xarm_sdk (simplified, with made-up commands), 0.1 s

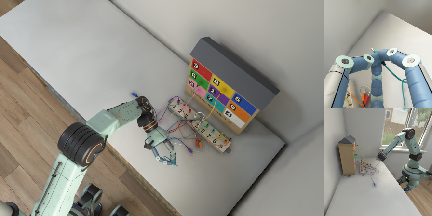R 424 -209 125, -30 -86 -41, -14 47 -87, 1, tips 0 -4 142, 10 3 145, -11 3 145. Base. Camera 191 -310 1284, 32 21 -92, 58 -81 1
arm.set_servo_cartesian([424.0, -209.1, 125.3, -115.3, -15.3, 168.0])
arm.set_gripper_position(8)
arm.move_thumb(0.0, -4.3, 142.3)
arm.move_index(10.0, 2.6, 145.1)
arm.move_middle(-11.0, 3.4, 144.9)
base.move(0.0, 0.0, 0.0)

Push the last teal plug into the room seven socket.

arm.set_servo_cartesian([453.4, -182.9, 130.9, -108.2, -24.7, 177.6])
arm.set_gripper_position(4)
arm.move_thumb(0.0, 0.8, 139.4)
arm.move_index(-12.0, -3.6, 131.1)
arm.move_middle(10.8, -2.9, 131.0)
base.move(-0.1, 0.0, 0.0)
